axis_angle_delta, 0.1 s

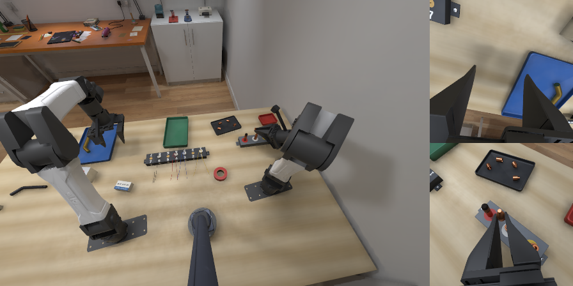R 296 -336 99, 62 49 -62, 65 -76 6, 12. L 398 297 101, -4 0 -100, 2 100 0, 75. Camera -90 -20 635, 56 -16 -81, -28 -96 0

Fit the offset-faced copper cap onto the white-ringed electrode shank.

right position: -0.1 -0.3 -0.2; rotation: 0.79 0.07 -0.60 5.7; gripper: 0.2
